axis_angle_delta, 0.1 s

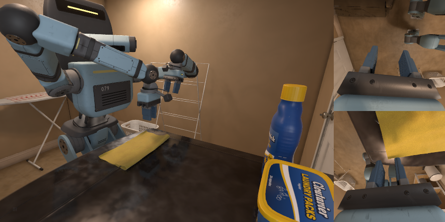R 529 -182 1127, 1 0 -100, 2 -100 0, 25. L 499 48 1200, -4 -25 -97, -99 17 0, 49. Camera 956 -762 1369, -49 82 -29, 86 51 2

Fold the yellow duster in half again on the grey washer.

right position: 1.0 0.2 -2.5; rotation: -0.99 0.02 0.12 2.0
left position: 0.0 0.0 0.0; rotation: 0.26 -0.08 0.96 0.1
